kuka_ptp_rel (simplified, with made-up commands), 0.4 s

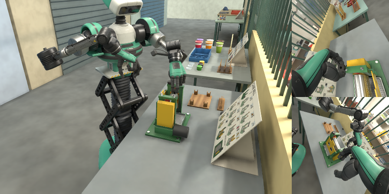R joints 66 71 -43 113 109 -81 -29, 415 -223 333, -1 0 -100, 35 94 0, 42, tips 15 18 124, 24 76 126, 6 76 125, -10 41 66, -21 39 59. L joints 64 10 -49 86 40 -83 17, 558 -53 254, 4 3 -100, -81 58 -1, 21, tips 15 -28 124, 23 -62 125, 6 -64 125, -10 -43 56, -22 -42 51. Torso joints 314. Base. Camera 1243 -782 706, -70 56 -44, 63 78 -1

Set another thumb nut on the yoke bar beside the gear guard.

R: PTP_REL {A1 0.02, A2 -0.02, A3 0.00, A4 0.03, A5 -0.02, A6 -0.01, A7 0.05}
R: GRIP(42.6)
L: PTP_REL {A1 -0.96, A2 0.64, A3 0.22, A4 -0.62, A5 2.17, A6 1.75, A7 -4.01}
L: GRIP(5.9)
